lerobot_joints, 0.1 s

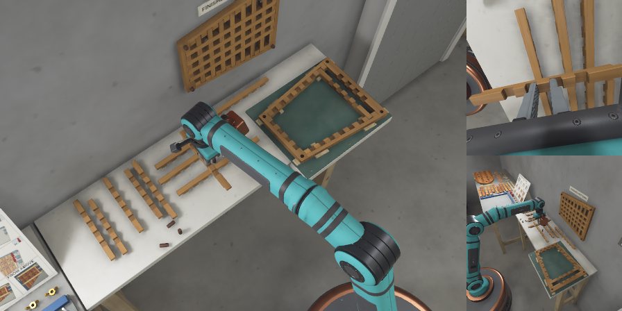R joints -2 16 80 0 83 99, 824 30 94, 1 0 -100, 99 -12 1, 20. Camera 268 433 1419, 33 -32 -89, -70 -71 -1
{"j1.pos": -2.2, "j2.pos": 16.0, "j3.pos": 80.4, "j4.pos": 0.2, "j5.pos": 82.6, "j6.pos": 99.3, "grip.pos": 18}

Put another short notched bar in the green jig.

{"j1.pos": 3.2, "j2.pos": 14.1, "j3.pos": 83.0, "j4.pos": -0.1, "j5.pos": 81.9, "j6.pos": 94.0, "grip.pos": 0}
